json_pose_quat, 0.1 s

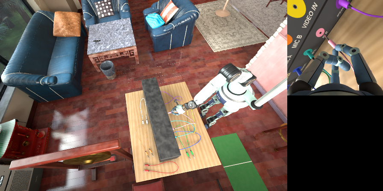R 640 17 61, 59 -25 -77, -81 -8 -59, 14, tips 0 28 99, 7 4 146, -7 4 146. Base. Camera 942 456 1254, -6 -51 -86, -96 27 -9
{"arm": {"position": [0.640, 0.017, 0.061], "rotation": [0.128, -0.664, 0.667, -0.313], "gripper": 0.014, "thumb": [0.000, 0.028, 0.099], "index": [0.007, 0.004, 0.146], "middle": [-0.007, 0.004, 0.146]}, "base": [0.000, 0.000, 0.000]}

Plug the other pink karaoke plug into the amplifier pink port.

{"arm": {"position": [0.641, 0.017, 0.061], "rotation": [0.129, -0.667, 0.664, -0.312], "gripper": 0.018, "index": [-0.011, 0.003, 0.136], "middle": [0.011, 0.003, 0.136]}}
